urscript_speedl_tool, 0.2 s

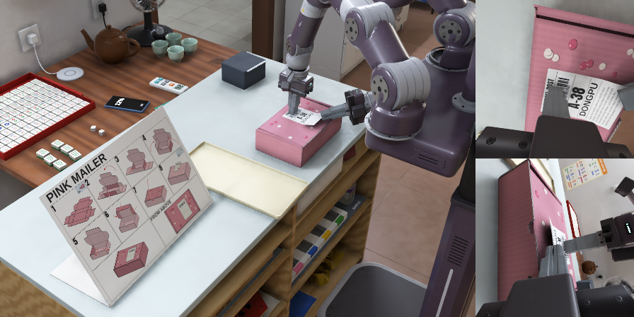R 261 985 1506, -97 25 -9, -26 -95 18, 0. L 167 986 1541, -3 100 3, 81 4 -59, 0. Base. Camera 1074, 0 61 79, 100 1 0

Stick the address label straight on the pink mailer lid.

speedl(in_tool([0.001, 0.003, -0.005, 0.00, -0.01, -0.02]), a=5) # right
rq_move(214) # right
speedl(in_tool([0.000, 0.000, 0.000, 0.00, 0.00, 0.00]), a=5) # left
rq_move(255) # left
set_base([0.000, 0.000, 0.00])
